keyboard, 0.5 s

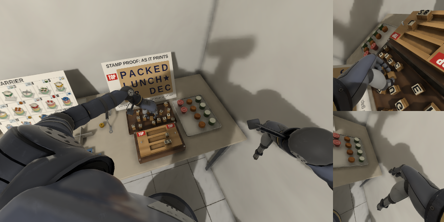R 328 449 208, 0 100 0, 49 0 87, 96, tips 15 -12 123, 21 106 124, 4 106 125, -13 107 122, -28 104 102. L -92 677 479, 0 100 0, -100 0 -8, 12, tips 15 -28 124, 16 -66 125, 7 -43 74, -10 -40 66, -21 -39 59. Base. Head 29 52. Camera 709, 0 79 61, 100 0 0

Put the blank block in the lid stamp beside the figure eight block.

L> f3 x7 thumb 0 -4 0 index 0 5 0
